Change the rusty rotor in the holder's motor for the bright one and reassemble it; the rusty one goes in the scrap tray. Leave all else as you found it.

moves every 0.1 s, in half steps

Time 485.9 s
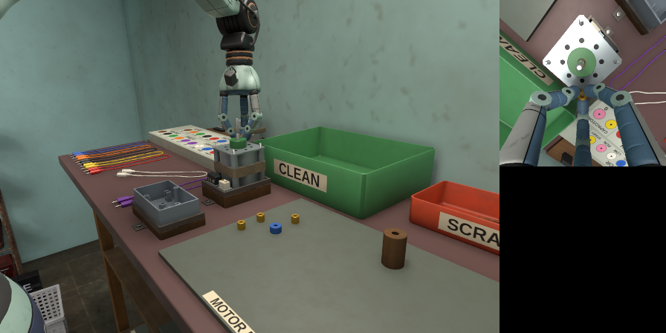C518 R495544446498598483431511571008t500487646i511504646m490506646e458449387

R499500502498618480500
R500500500496616479500t500510495i487498494m510492494
R498500499496618479500
R497500501496618479500
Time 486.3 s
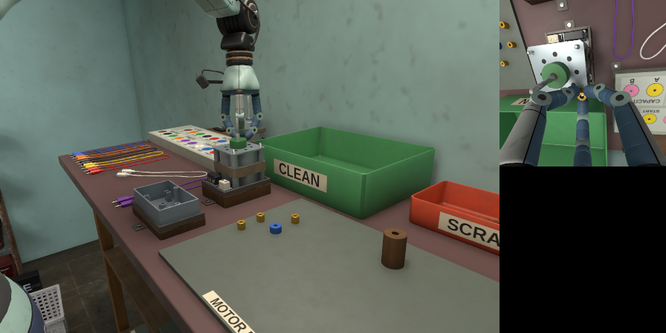C518 R495544446498598483513518598008t500487646i510504646m489506646e458449387

R500500500496616479500
R500500500496618479500i488498494m511490493
R500500500498618480500
R500500500498618480500
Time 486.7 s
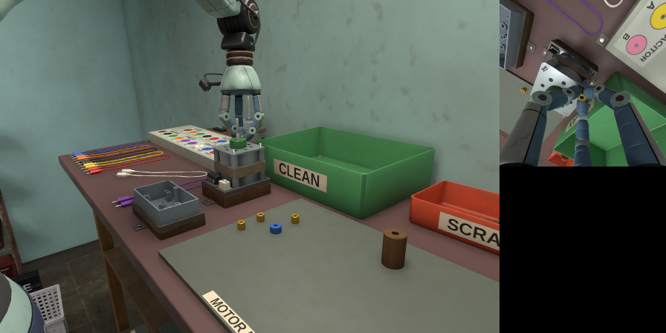C518 R495544446497598483585512552008t500488646i509505646m488506647e458449387

R500500500496610479500
R500500500496592483500
R498500499499572487500
R498500499498564488500
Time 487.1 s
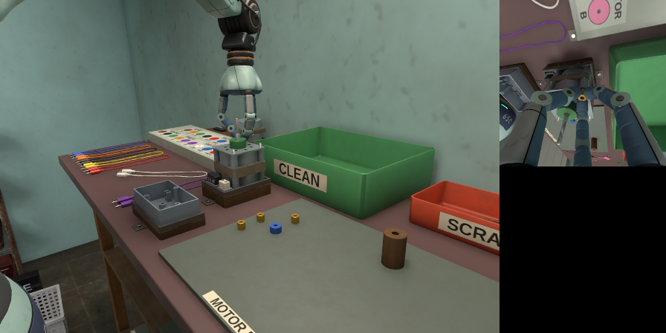C518 R495544446497598483599501485008t500489646i509505646m488507647e458449387

R498500499498564488500i489498495m513490491
R500500500498564488500
R500500500498564488500
R498500499498564488500t500506497i489499495m511489492
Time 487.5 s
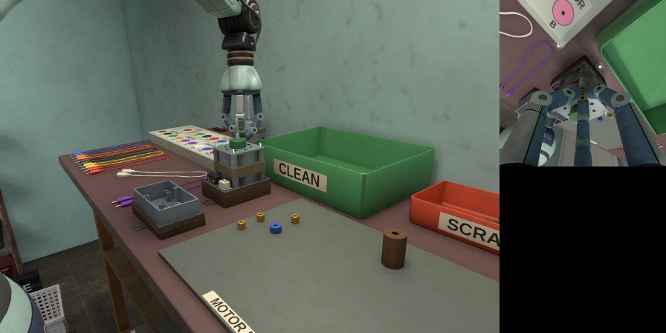C518 R495544446497599483581493441008t500489645i509505646m488508647e458449387

R498500499498564488500t500504498i492501497m508490494
R498500499498564488500t500505498i490501497m509489493
R500500500498564490500t500506497i489501495m511487491
R500500500498564490500i487500494m513486490
